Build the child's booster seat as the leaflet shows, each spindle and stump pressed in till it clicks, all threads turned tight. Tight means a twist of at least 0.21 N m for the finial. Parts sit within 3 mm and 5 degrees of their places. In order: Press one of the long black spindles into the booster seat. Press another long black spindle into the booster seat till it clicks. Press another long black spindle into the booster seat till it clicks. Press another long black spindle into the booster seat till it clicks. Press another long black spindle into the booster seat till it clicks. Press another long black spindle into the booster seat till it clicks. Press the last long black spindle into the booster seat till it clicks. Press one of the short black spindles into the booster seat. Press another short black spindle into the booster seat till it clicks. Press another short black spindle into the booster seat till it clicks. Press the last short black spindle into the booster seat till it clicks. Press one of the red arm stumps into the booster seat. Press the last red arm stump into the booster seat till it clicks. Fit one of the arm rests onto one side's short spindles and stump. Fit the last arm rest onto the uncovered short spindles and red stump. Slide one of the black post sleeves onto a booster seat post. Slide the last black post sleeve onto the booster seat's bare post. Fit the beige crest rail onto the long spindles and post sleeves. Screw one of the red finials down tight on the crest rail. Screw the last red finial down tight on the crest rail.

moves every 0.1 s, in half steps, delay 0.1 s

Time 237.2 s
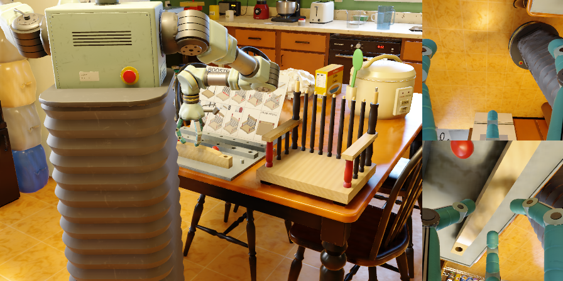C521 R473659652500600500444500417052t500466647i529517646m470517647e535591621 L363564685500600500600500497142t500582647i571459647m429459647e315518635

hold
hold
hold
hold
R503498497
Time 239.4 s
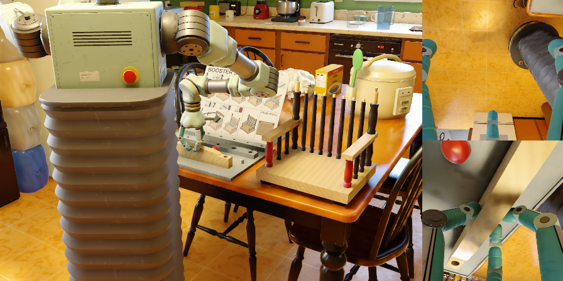C521 R473666652500600500444500417022t500474647i510512642m491512642e535595619 L363564685500600500600500497142t500582647i571459647m429459647e315518635

R500480497i488479488m513478487
R500462497t500532482i489478488m512478487
R500448500m511477487
R500446500t500532481i490477487
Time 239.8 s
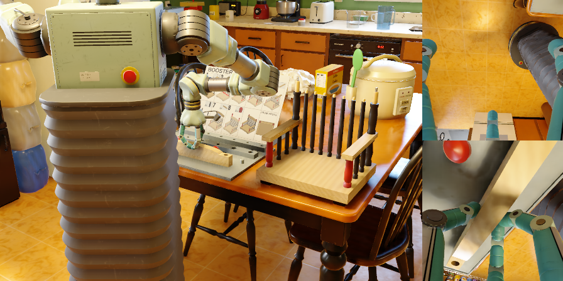C521 R473662652500600500444500417019t500474647i506512641m494512641e535593619 L363564685500600500600500497142t500582647i571459647m429459647e315518635

R500460497t500533481i491477488m509476487
hold
R500488497i492477488m508476488
Rt500534480i493476489m507476488
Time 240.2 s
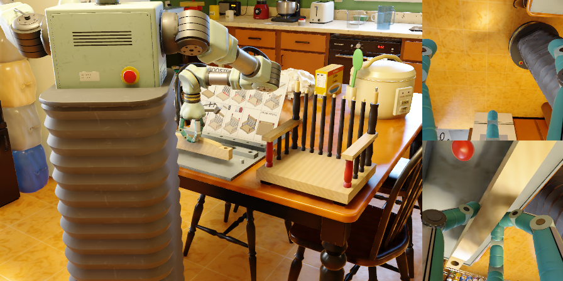C521 R474657652500600500444500417019t500474647i506511641m494511641e536591620 L363564685500600500600500497142t500582647i571459647m429459647e315518635

Ri494476489m506475489
Ri495476490m505475489
R502484499
R506464498502500499500i497475490m503475490
R520432493
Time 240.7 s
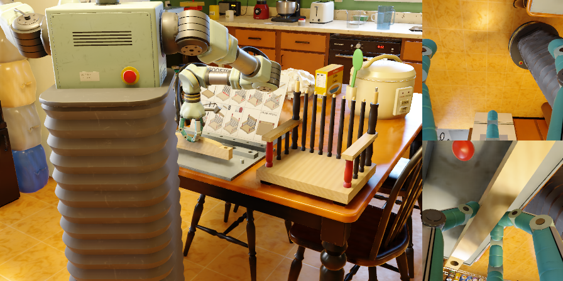C521 R474657652500600500444500417018t500473647i507510641m494510641e536590621 L363564685500600500600500497142t500582647i571459647m429459647e315518635

R543404490t500535479i499475491m502475491
R571388482
R596384477502502499500
R615390471
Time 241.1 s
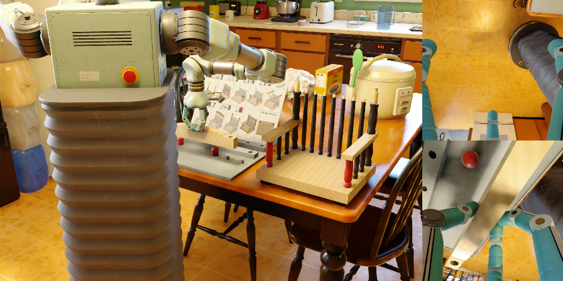C521 R479644651500600501444501417018t500472647i507510641m494510641e543582620 L363564686500600500600500497142t500582647i571459647m429459647e315518635

R628398468t500536479i499476492m501475492
R633406469
R636412466
R638416468502502499500
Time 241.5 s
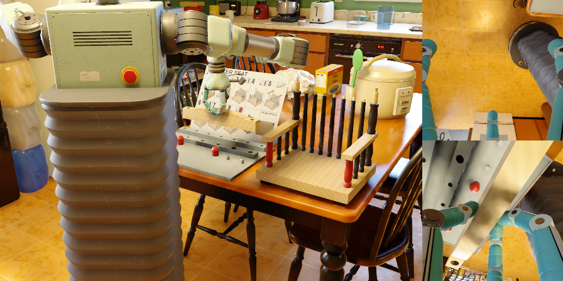C521 R502626646500600501443501418018t500472647i507509642m494509642e560564601 L364564685500600500600500497142t500582647i571459647m429459647e315518635

R639416466
R639418466
R639418466500502497500t500537478
R639418466
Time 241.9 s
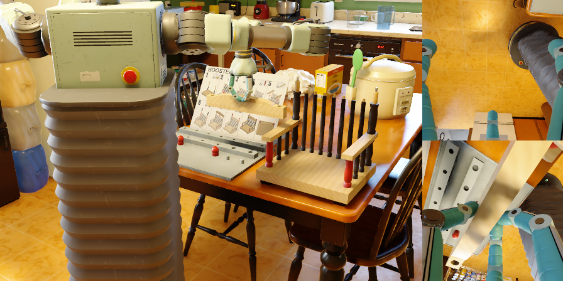C521 R522614642500600502442502418018t500472647i507509642m494509642e567555586 L364564685500600500600500497142t500582647i571459647m429459647e315518635

R639418466
R639418466
R638418465502502499500
R639418466
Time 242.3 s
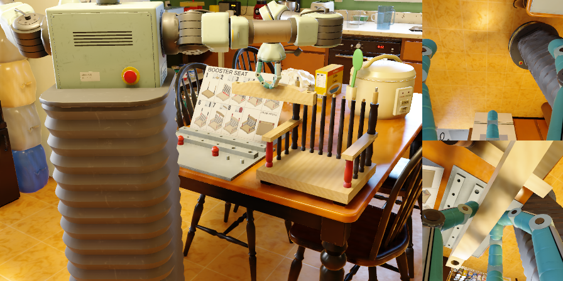C521 R546601636501600502442502419018t500472647i507509642m494509642e570546569 L364564685500600500600500497142t500582647i571459647m429459647e315518635

R639420466
R641422465502500496500
R641428465t500537477i499476492m500475491
R633440466e500496497
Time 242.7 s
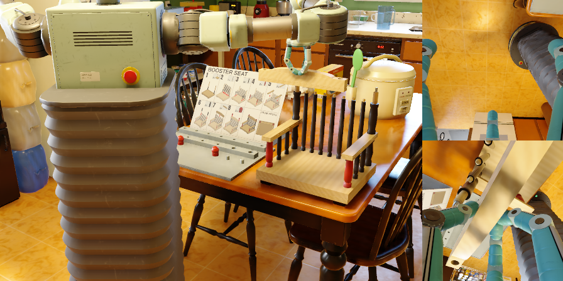C521 R569589631501600503441503419018t500472647i507509642m494509642e570541560 L364564685500600500600500497142t500582647i571459647m429459647e315518635

R619456470
R592480475502502499500
R560506484
R531518490
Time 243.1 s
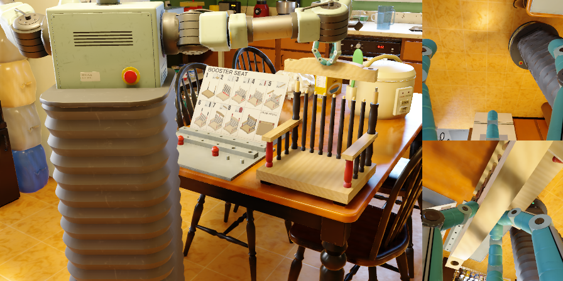C521 R590581627502600504441504420018t500472646i507509642m494509642e569540559 L364564685500600500600500497142t500582647i571459647m429459647e315518635

hold
hold
hold
hold
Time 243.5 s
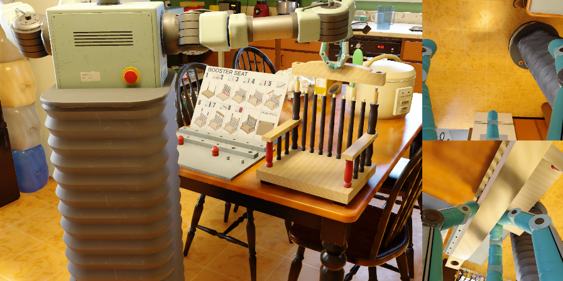C521 R594584626502600504440504420018t500472646i507509642m494509642e569540558 L364564685500600500600500497142t500582647i571459647m429459647e315518635

R497496497
hold
R497500497497500500500
R495504497494500502500
R493508498
R493510498497502503500
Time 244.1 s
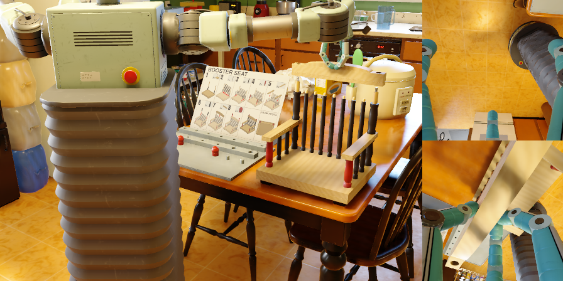C521 R594585625502600502440502420018t500472646i507509642m494509642e570541559 L364564685500600500600500497142t500582647i571459647m429459647e315518635

R496510498
R496510495
R496510495
R496510495
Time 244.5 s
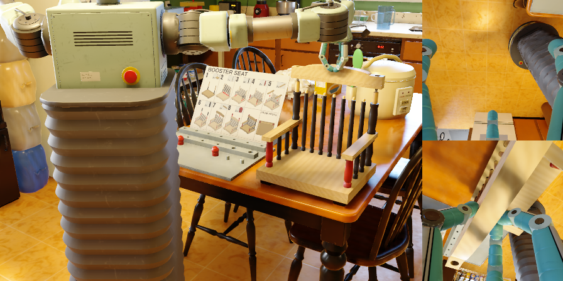C521 R594587626501600501440501420018t500472646i507509642m494509642e570541559 L364564685500600500600500497142t500582647i571459647m429459647e315518635

R497510497
R497510497
R497510497
R497510497
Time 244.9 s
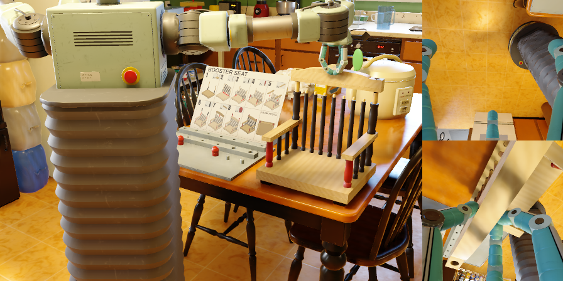C521 R594590625501600501440501420018t500472646i507509642m494509642e569541559 L364564685500600500600500497142t500582647i571459647m429459647e315518635

R497510497
R496512498
R497512500
R496510498
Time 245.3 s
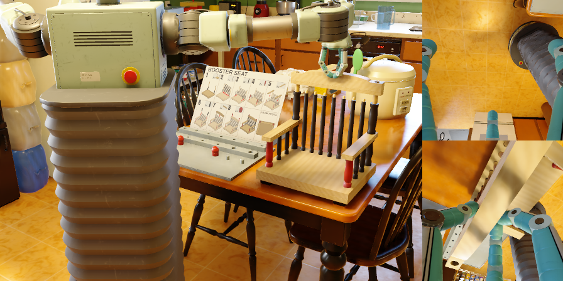C521 R594592625501600501440501420018t500472646i507509642m494509642e569541558 L364564685500600500600500497142t500582647i571459647m429459647e315518635

R497510497
R497510497
R497510497
R496510498
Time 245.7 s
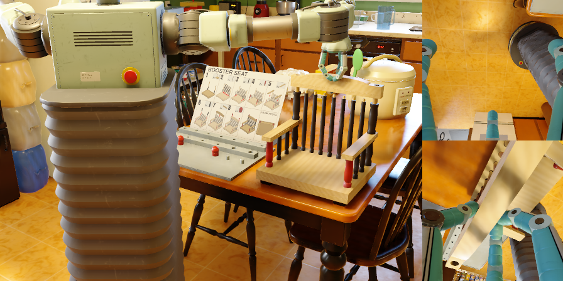C521 R594595625501600501440501420018t500472646i507509642m494509642e569541558 L364564685500600500600500497142t500582647i571459647m429459647e315518635

R496510498
R496510498
R496510498
R496510498
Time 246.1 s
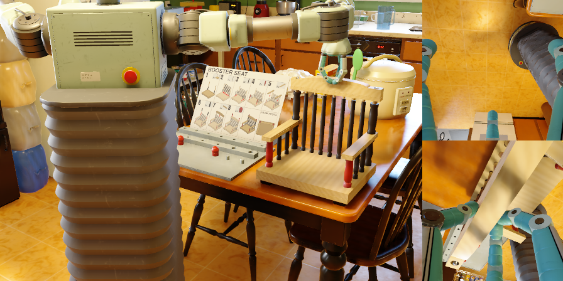C521 R594597625501600501440501420018t500472646i507509642m494509642e569541558 L364564685500600500600500497142t500582647i571459647m429459647e315518635

R496510498
R497510497
hold
R497494497
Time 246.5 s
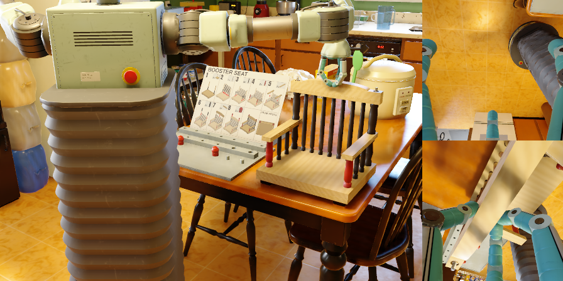C521 R594599625501600501440501420018t500472646i508509642m494509642e569541558 L364564685500600500600500497142t500582647i571459647m429459647e315518635

R497494500
hold
hold
hold
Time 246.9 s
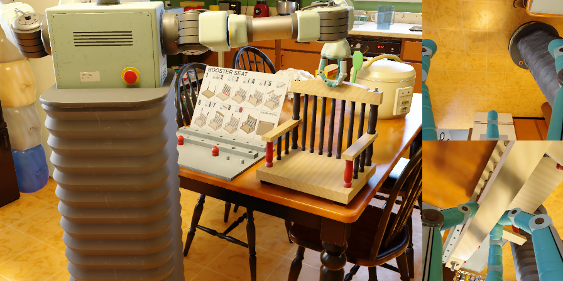C521 R594599625501600501439501420018t500472646i508509642m494509642e569541558 L364564685500600500600500497142t500582647i571459647m429459647e316518635

hold
R496494498t500533482i496482493m502482493
Rt500515495i498494498m501493498
Rt500499500i501500500m499500500
R495492497t500498500i502501500m498501500
Rt500497500i503501500m497501500
R496488498t500497499i504501500m496501500
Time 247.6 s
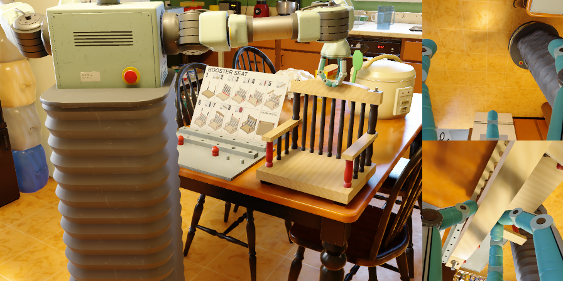C521 R594599625501600501440501420024t500469647i509511642m492511642e569541558 L364564685500600500600500497142t500582647i571459647m429459647e315518635

R497472497500498500500t500493500i513505503m485505503
R496450498t500494500i515505504m483505504
R481432503500492500500t500498500i513504503m485504503
R459428511500486500500t500505500i506500502m494500502
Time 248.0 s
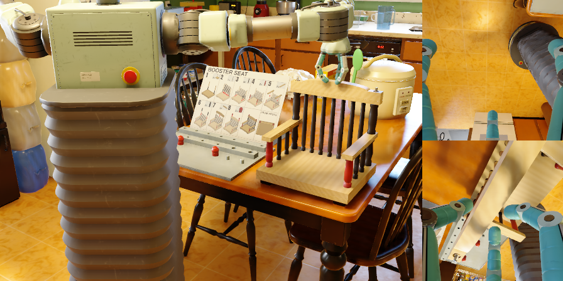C521 R593593626501600501441501420046t500463647i523515646m477516646e569541558 L364564685500600500600500497142t500582647i571459647m429459647e315518635

R420448526500480500500t500505500
R388476537498476501500t500505500
R364510547498472501500t500501500i499499500
R354534550498470501500t500505499i493496498m507496498
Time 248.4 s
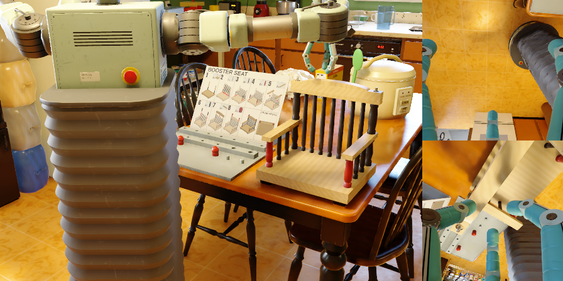C521 R578587631500600501451501413044t500468647i525515647m475515647e570541562 L364564685500600500600500497142t500582647i571459647m429459647e315518635

R353550548500468500500t500503500i500500501m500499500
R353560548500468500500t500504499i496498499m504498499
R354564547500470500500t500500501i503502501m497502501
R354566547501470502500
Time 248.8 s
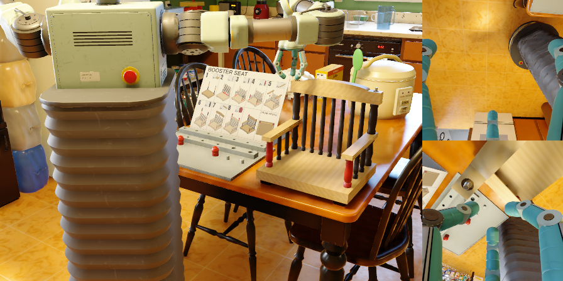C521 R557595639501600500466501406037t500472646i522513646m478513646e570545568 L364564685500600500600500497142t500582647i571459647m429459647e316518635

R354566547500470503500
R355566549501468502500e477556609
R357570547500470500500
R360572548500470500500
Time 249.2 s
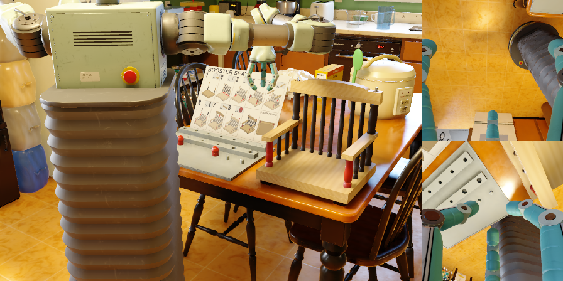C521 R531608648501600500485500401041t500471647i525514647m476514647e567555588 L364564685500600500600500497142t500582647i571459647m429459647e316518635

R364580547500470500500
R370590544501468502500
R380604538501468502500
R392616533501470502500
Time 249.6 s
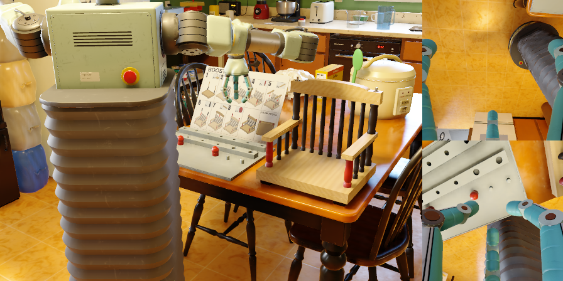C521 R511621655501600500500500400041t500471647i525514647m475514647e561564602 L364564685500600500600500497142t500582647i571459647m429459647e316518635

R410630526500470500500
R427640522500470500500
R448644515500470500500
R467638510501472502500
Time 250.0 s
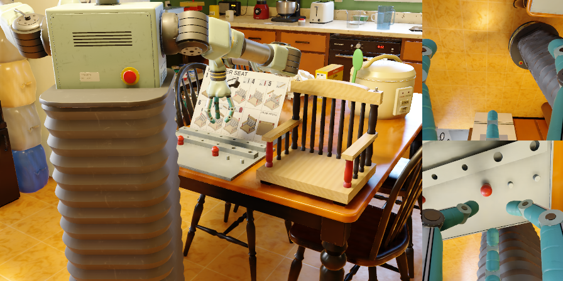C521 R497643660500600499518499402041t500471647i525514647m475514647e550577613 L363564685500600500600500497142t500582647i571459647m429459647e315518635

R483614504501480502500
R493584501503486500500
R497548500
hold
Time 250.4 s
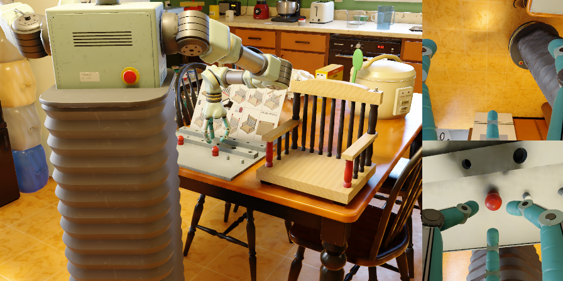C521 R493661661500600500529500404041t500471647i525514647m475514647e544588614 L363564685500600500600500497142t500582647i571459647m429459647e315518635

hold
hold
hold
R500510497
R502524496
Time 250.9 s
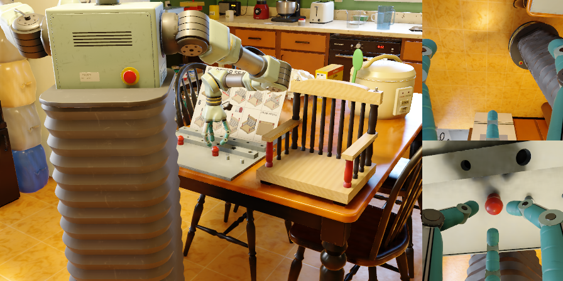C521 R493663661500600500530500404041t500471647i525514647m475514647e543589614 L363564685500600500600500497142t500582647i571459647m429459647e315518635

R500536494
R500540497
R500540497
R500538497t500505500i496497500m503498500
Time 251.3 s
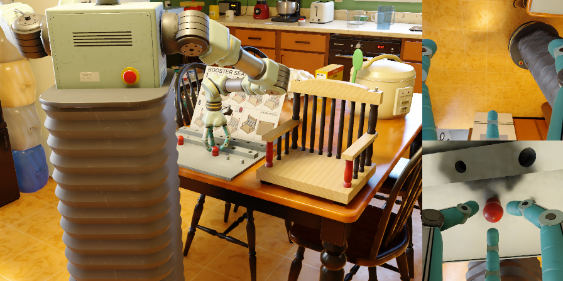C521 R493669661500600500530500404041t500471647i525514647m475514647e542592613 L363564685500600500600500497142t500582647i571459647m429459647e315518635

R500528497t500509500i493496500m507496500
R500520497t500509497i489494496m510494496
R499508498t500503500i497498500m502499500
Rt500504500i497498500m503498500
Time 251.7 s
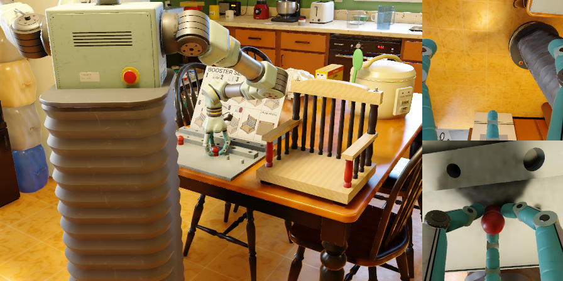C521 R494674661500600500530500404024t500480646i517510645m483510645e541594612 L363564685500600500600500497142t500582647i571459647m429459647e315518635

Rt500505498i494496497m505497498
Rt500516493i481489489m519489490
Rt500518490i477487485m523487486
R500494497t500517491i479488487m521488487
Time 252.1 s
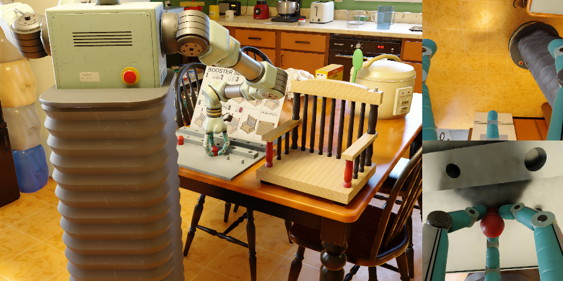C521 R493675661500600500530500404020t500482645i515509645m484509645e540595612 L363564685500600500600500497142t500582647i571459647m429459647e315518635

R500474497i479488488m520488488
R505448496500496500500t500516492
R516412491500492500500
R534386482500486500500i479488487
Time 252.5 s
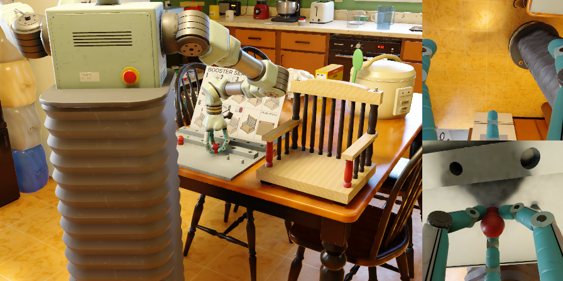C521 R494670661500600500530500405019t500483645i515509645m484509645e541593612 L363564685500600500600500497142t500582647i571459647m429459647e315518635

R559372468500482500500
R579372454498478501500t500518491i477487485m522487486
R597382444498478501500t500519489i476486483m524486484
R609392440498478501500
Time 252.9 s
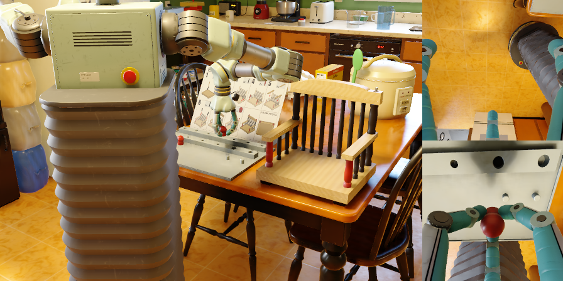C521 R505648655500600501542501409019t500483645i515508645m485509645e555577605 L363564685500600500600500497142t500582647i571459647m429459647e315518635

R616402436500478500500t500519490i476487484m523486485
R622408434500478500500
R625416431499478498500
R627418430499478498500
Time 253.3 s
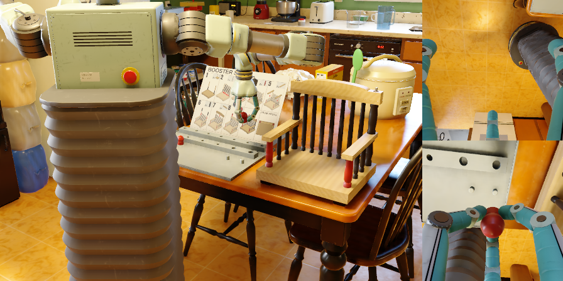C521 R525633644500600501553501415019t500483645i515509645m484509645e566561587 L364564685500600500600500497142t500582647i571459647m429459647e315518635

R627420430499478498500
R627420430500478500500
R628420431500478500500
R628420431500478500500
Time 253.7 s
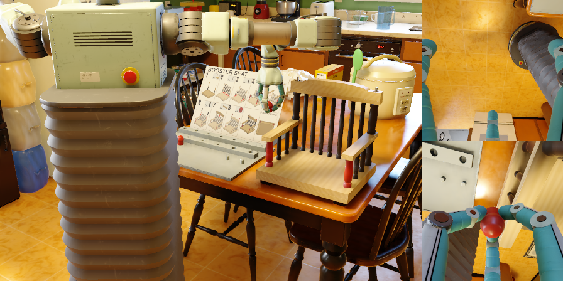C521 R544621634500600500562500421019t500483645i515509645m484509645e570550572 L364564685500600500600500497142t500582647i571459647m429459647e315518635

R628420431500478500500
R629420433500478500500
R630420437499478498500
R631420442499478498500
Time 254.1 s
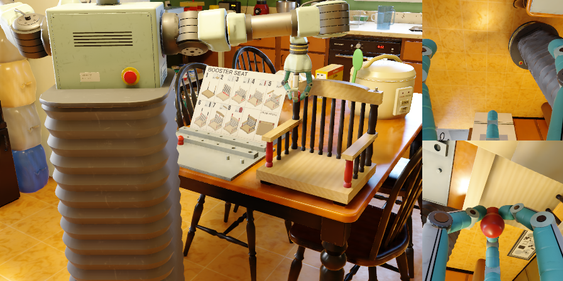C521 R565609624499600501571501430019t500483645i515509645m484509645e569538555 L364564685500600500600500497142t500582647i571459647m429459647e316518635

R634418448499478498500
R636420453500478500500e494476487
R638422459500478500500e499484508
R641428462499478498500e502492524
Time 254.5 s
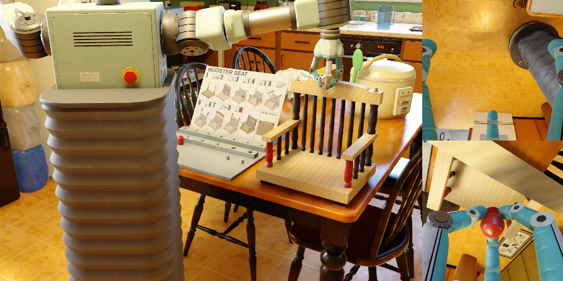C521 R588596615499600500579501439019t500483645i515509645m484509645e567531548 L364564685500600500600500497142t500582647i571459647m429459647e316518635

R644438463499478498500e506498545
R642452464499478498500
R624482467499480498500
R599512472499484498500
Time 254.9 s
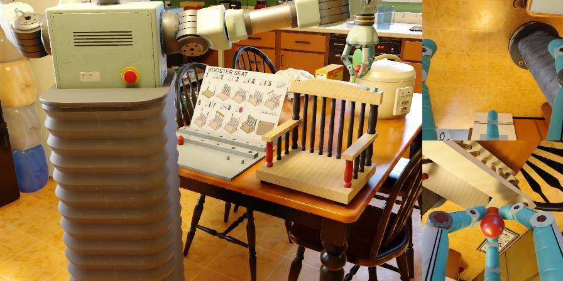C521 R612586610499600500586501449019t500483645i515509645m484509645e568530553 L364564685500600500600500497142t500582647i571459647m429459647e316518635

R561538480500488497500
R534546487500490497500i477486485
R512536493
hold
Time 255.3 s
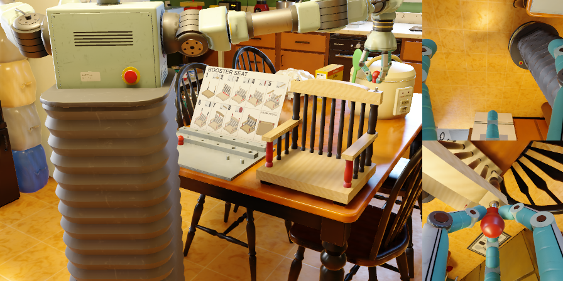C521 R623592607499600500589501455019t500483645i515509645m484509645e569535561 L364564686500600500600500497142t500582647i571459647m429459647e315518635

hold
hold
hold
hold
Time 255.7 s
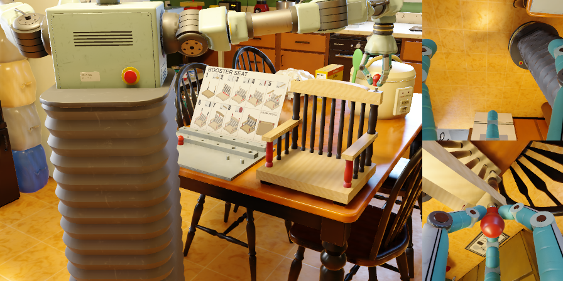C521 R623594607500600500590500456019t500483645i515508645m484509645e569536561 L364564685500600500600500497142t500582647i571459647m429459647e315518635

hold
hold
R493496495
R492496494
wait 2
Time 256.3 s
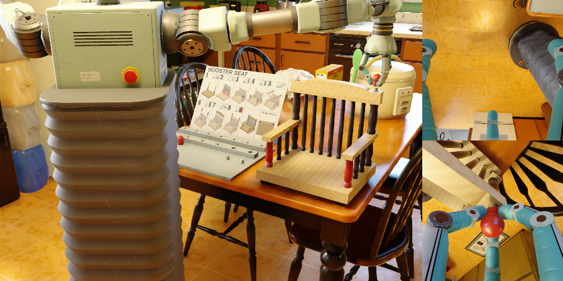C521 R623594607500600500590500456019t500483645i515508645m484509645e569535560 L364564685500600500600500497142t500582647i571459647m429459647e315518635

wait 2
R496498498
R499500498
R499502498
R497504497
R497504497
